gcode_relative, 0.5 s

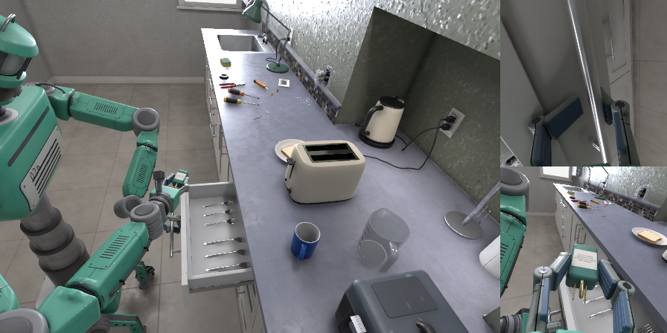R 499 -78 1070, 35 91 -22, 93 -37 -6, 36. L 482 -60 800, 75 1 -67, -67 0 -75, 25. Base. Camera 547 -754 1701, 20 74 -65, 98 -19 8

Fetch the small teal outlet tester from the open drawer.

T1 G91 G1 X-33.9 Y35.6 Z37.7 A2.5 B-1.7 C18.9 S22.5
T2 G91 G1 X118.7 Y0.8 Z0.6 A-0.2 B-3.7 C-0.2 S21.6
